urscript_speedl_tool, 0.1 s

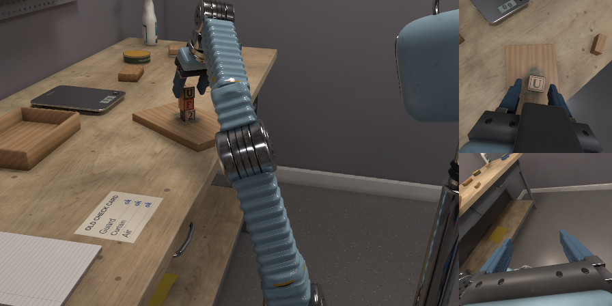R 670 405 899, -34 54 77, 94 16 30, 94. L -85 360 1134, -27 85 46, 87 0 50, 55. Camera 1366, 2 42 91, 100 -4 0

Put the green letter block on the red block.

speedl(in_tool([0.000, 0.000, 0.000, 0.00, 0.00, 0.00]), a=5) # right
rq_move(0) # right
speedl(in_tool([-0.097, 0.001, -0.121, -0.02, 0.13, -0.01]), a=5) # left
rq_move(100) # left
